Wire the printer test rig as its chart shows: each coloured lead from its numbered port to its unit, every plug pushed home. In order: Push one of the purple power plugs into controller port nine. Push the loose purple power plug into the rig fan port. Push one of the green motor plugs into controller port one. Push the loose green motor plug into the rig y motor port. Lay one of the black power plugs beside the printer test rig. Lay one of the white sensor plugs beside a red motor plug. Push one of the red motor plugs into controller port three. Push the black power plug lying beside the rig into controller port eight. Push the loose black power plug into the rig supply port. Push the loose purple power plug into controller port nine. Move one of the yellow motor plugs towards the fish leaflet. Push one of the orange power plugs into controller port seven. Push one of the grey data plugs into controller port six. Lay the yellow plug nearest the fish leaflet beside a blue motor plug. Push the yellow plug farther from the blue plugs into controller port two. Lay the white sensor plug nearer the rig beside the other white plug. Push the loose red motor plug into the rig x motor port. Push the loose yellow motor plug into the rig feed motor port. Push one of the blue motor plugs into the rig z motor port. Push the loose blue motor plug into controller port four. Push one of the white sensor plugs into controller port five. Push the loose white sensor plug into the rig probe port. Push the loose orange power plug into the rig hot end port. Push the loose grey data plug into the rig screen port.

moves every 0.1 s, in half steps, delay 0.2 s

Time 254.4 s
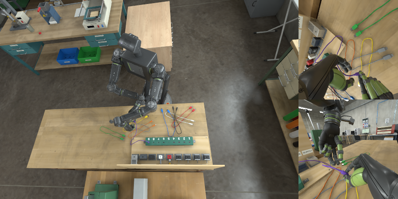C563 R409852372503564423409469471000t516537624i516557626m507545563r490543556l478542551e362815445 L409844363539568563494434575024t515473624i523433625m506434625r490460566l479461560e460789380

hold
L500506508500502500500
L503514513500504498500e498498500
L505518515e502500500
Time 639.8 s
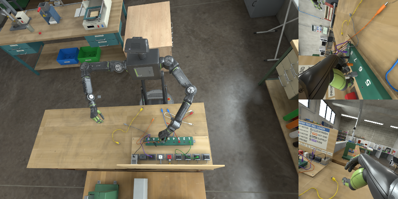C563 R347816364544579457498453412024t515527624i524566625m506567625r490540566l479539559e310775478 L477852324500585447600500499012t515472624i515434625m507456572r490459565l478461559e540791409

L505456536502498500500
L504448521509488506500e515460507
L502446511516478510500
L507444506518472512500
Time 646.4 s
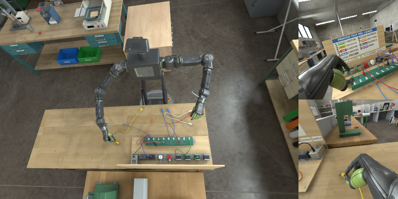C563 R363858327564574479468500405000t516539621i517552622m506543571r490540563l479539557e331815437 L538816361454579459502547588013t515473624i515433625m507456574r490459566l479461559e578780475

Rm500500501r500500501l500500501
R496496501
R494496501
hold
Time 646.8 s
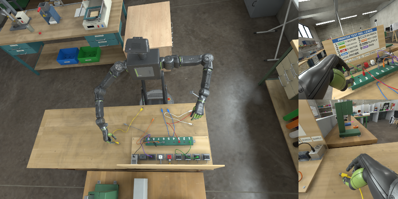C563 R363858327564574479468500405009t515530624i515564625m506543574r490540566l478539559e331815436 L538816360454579459502547588013t515473624i515433625m507456574r490459566l479461559e578780475

hold
R513516488
R523532476500502500500
R520538482
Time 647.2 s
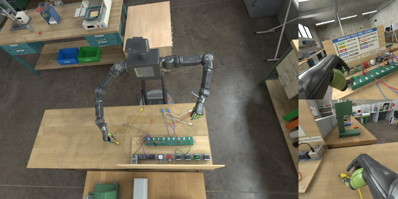C563 R363858327563574478468500405010t515529624i515564625m506543574r490540566l478539559e331815436 L538816361454579459502547588013t515473624i515433625m507456574r490459566l479461559e578780475

R507532495498504502500
R500526502e509504498
R499518504e507500495
R498506502500500500500e507502495 L497496504500500500500
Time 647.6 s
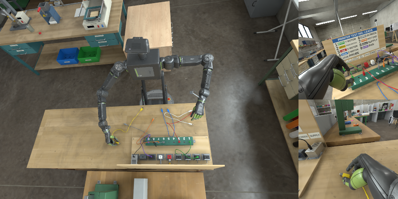C563 R366866323563574477466500406010t515529624i515564625m506543574r490540566l478539559e336818433 L538817360454579459502547588013t515473624i515433625m507456574r490459566l479461559e578780475

hold
R500500502
hold
hold
hold
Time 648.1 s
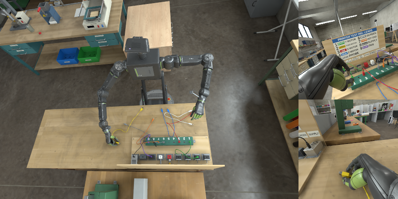C563 R366868323563574477466500406009t516529624i515564625m506543574r490540566l478539559e337818432 L538816361454579459502547588013t515473624i515433625m507456574r490459566l479461559e578780474

R500500502t499504500i500496500
R500502502
Rt499504500i500496500
Rt499504500i500496500
Rt499504500i501496500
Rt499505500i501495500
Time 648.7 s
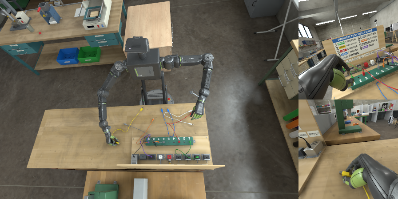C563 R366868324563574477466500406004t516532624i516560625m506543574r490540566l478539559e337819432 L538816361454579459502547588013t515473624i515433625m507456574r490459566l479461559e578780474

Rt498502500i500498500
Rt499507498i501494498m500500499
Rt500514495i502488495m500500497r500500497l501501498
Rt500518493i503484493
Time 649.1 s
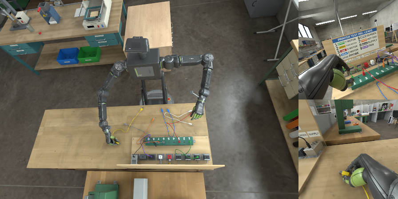C563 R366868324563574477466500406002t517533625i516558626m506543574r490540566l478539559e337819432 L538816361454579459502547588013t515473624i515433625m507456574r490459566l479461559e578780474

R500496502m500500497r500500497l501501497
R500490502t500518494i503484494m500500497r500500497
R498482502t500514495i502486495m500500497l500500498
R498472502t500509497i500491497m500500497r500500497l500500498
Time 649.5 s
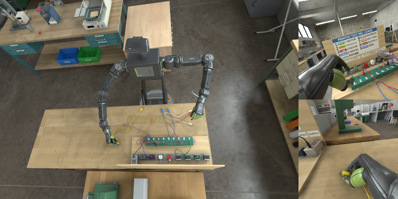C563 R366868324563574477466500406000t516536624i517557625m506544570r490540562l479540556e337818432 L538816360454579459502547588013t515473624i515433625m507456574r490459566l479461559e578780474

R500464502t501507498i499492497m500500497l500500498
R500460502m500500497r500501497l500501498
R500474502m500500497l500501498
R500488502
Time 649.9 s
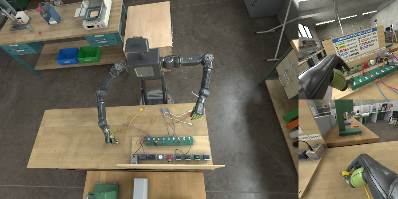C563 R366861323563574477466500406001t515535624i516557625m506544567r490540559l478540554e335816433 L538816361454579459502547588013t515473624i515433625m507456574r490459566l479461559e578780475

hold
Rt502508498m500501499r500501499l500501499
hold
R500496502t502510497i502491497m500501499r500501499
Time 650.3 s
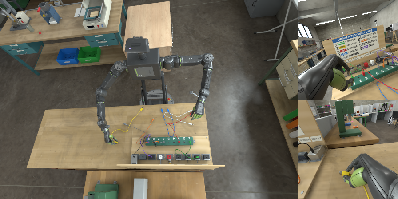C563 R366860323563574477466500406001t516535624i516557625m506544565r490541558l478541552e334815433 L538816361454579459502547588013t515473624i515433625m507456574r490459566l479461559e578780474

R508482510500494500500t501511497r499501499
R517466518500486500500i501490497m500500499
R527444526500478500500i501490497r500501499
R540430533500472498500 L500498502
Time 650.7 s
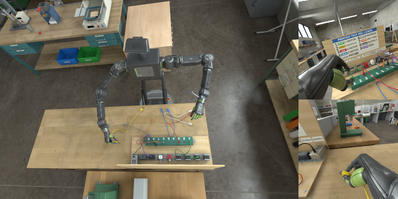C563 R368857325564575480470500405001t516535624i516557625m507545564r490542556l478542552e333814434 L538816361454579459502547588013t515473624i515433625m507456574r490459566l479461559e578780474

R545424538500470498500t501511496i502488496
R551426539500470498500t502514496i503486495
R557432538500470498500t502516495i503484494l500500499e490476498
R565442540500468498500t502518493i503482492
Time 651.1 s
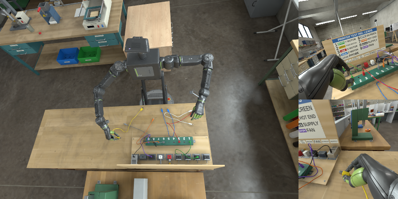C563 R376844332567574492488500401001t516535624i516557626m507545563r490543556l478542551e330811435 L538816361454579459502547588013t515473624i515433625m507456574r490459566l479461559e578780474

R571454539500468498500t502520492i503480491
R580462539500470498500t502522491i503478490
R584472536500470498500
R587480534500470498500t504519493i497479491
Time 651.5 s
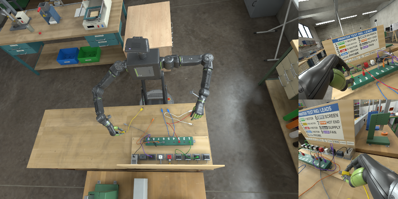C563 R391833341567574507511500401000t516536624i522557626m507545563r490543556l478542551e329807433 L538816360454579459502547588013t515473624i515433625m507456574r490459566l479461559e578780474

R587484534500470498500t506517494i498482492
R589488535500470500500t506510497i497488495m500500499
R589494535500470500500t506509497i498490496
R589498535500470498500i502491497e539506467
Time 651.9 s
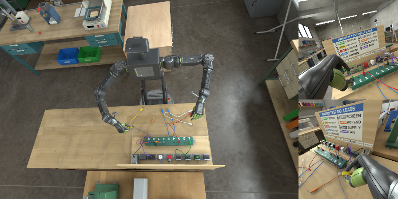C563 R412829349564573524535500406000t516536624i516557625m507545563r490543556l478542551e336809426 L538816360454579459502547588013t515473624i515433625m507456574r490459566l479461559e578780474

R588500539500470498500t501511497
R585504542500470498500
R582510546500470498500
R578514549500472498500
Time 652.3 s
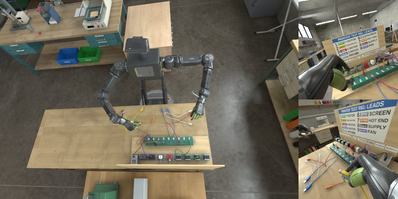C563 R429829357558573536553500415001t519535625i516557625m507545562r490543556l478542551e343810421 L538816360454579459502547588013t515473624i515433625m507456574r490459566l479461559e578779474

R572522556500472498500
R567530561500470498500
R558540565500470500500
R549546567500470500500t499510496i501490496
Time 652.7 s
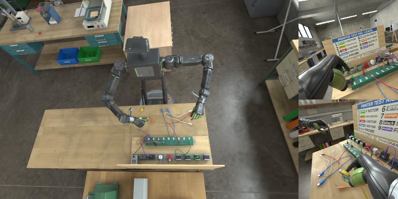C563 R447834370548572550572500431001t519535625i516557626m507545562r490543556l478542551e354815416 L538816360454579459502547588013t515473624i515433625m507456574r490459566l479461559e578779474

R543550566500472498500e531526500
R538556563500472498500
R533566558500470500500
R528570553500470500500
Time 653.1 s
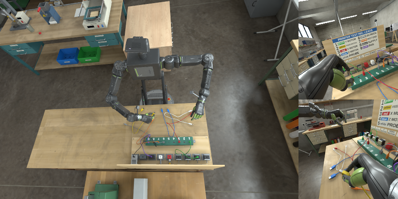C563 R456844382538572558584500446001t518535624i516557625m507545562r490543556l478542551e359820416 L538816360454579459502547588013t515473624i515433625m507456574r490459566l479461559e578780474

R520558541500476500500
R511542527500484500500t500510497
R503522513500492500500
hold
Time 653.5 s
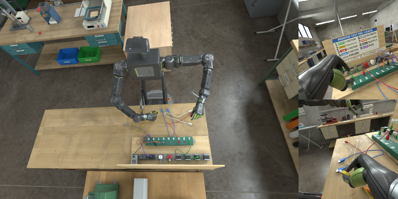C563 R461857392526572565593500463001t518535624i516557625m507545562r490543556l478542551e367826417 L538816360454579459502547588013t515473624i515433625m507456574r490459566l479461559e578780474

hold
Rt499510497
hold
R502494498498494500500
